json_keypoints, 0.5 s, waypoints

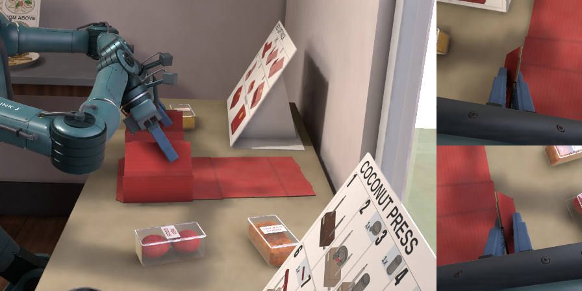R 493 -114 102, 53 -28 -80, 0 -94 33, 12. L 493 115 104, 54 29 -79, 1 -94 -33, 10. Base. Camera 427 -1299 574, 13 93 -35, 99 -12 3
{"right": {"points": [429.4, -80.7, 198.6, 492.8, -98.8, 97.1, 492.8, -129.2, 107.6]}, "left": {"points": [428.6, 80.6, 199.3, 493.2, 101.0, 99.2, 492.9, 128.9, 109.1]}, "base": [0.0, 0.0, 0.000]}

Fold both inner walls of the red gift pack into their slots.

{"right": {"points": [429.9, -83.8, 197.2, 493.8, -79.1, 91.9, 493.9, -134.0, 104.6]}, "left": {"points": [429.1, 83.1, 198.4, 493.9, 79.8, 93.6, 493.4, 134.7, 106.7]}}
